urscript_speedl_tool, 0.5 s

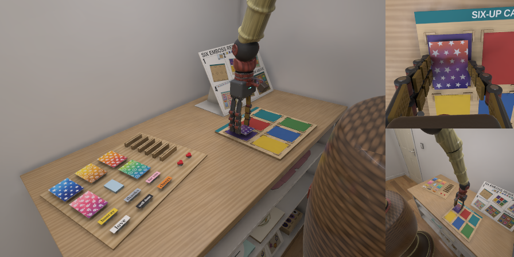R 162 441 798, 0 100 -1, 71 1 70, 59. Base. Camera 489, -2 49 87, 100 5 0

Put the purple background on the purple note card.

speedl(in_tool([-0.001, 0.001, 0.025, 0.00, 0.02, 0.02]), a=5)
rq_move(147)
set_base([0.000, 0.000, 0.000])
